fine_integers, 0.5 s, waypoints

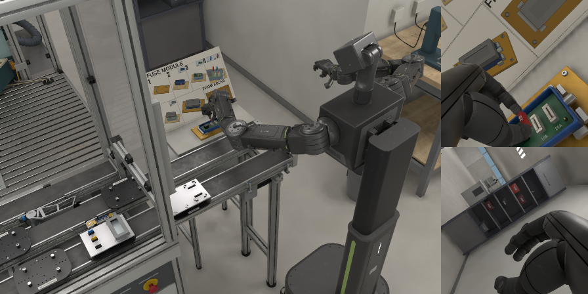R 523 -297 189, 57 -28 -78, 81 3 58, 26, tips 13 20 104, 20 58 105, 5 59 105, -8 34 55, -18 33 50. L 708 222 64, 0 7 -100, -100 7 0, 6, tips 12 -26 105, 13 -53 105, 5 -38 52, -9 -36 47, -18 -35 43. Base. Camera -740 1160 1420, 62 -42 -67, -60 -80 -6
52301,-29699,18942,18053,17067,3100,2632,1275,1977,10429,1961,5835,10540,548,5902,10530,-839,3350,5548,-1816,3316,4967,70825,22170,6358,-21067,22575,776,635,1245,-2631,10457,1276,-5277,10532,534,-3776,5218,-887,-3573,4689,-1843,-3493,4310,0,0,0

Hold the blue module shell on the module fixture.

52305,-29648,18947,18115,17099,3047,2710,1277,2054,10437,1957,5831,10542,549,5886,10524,-863,3359,5504,-1770,3321,4894,70945,22330,5358,-21033,22526,723,0,1352,-3919,10064,1477,-3947,10084,526,-3686,5312,-905,-3593,4659,-1782,-3397,4301,-4,-36,-2
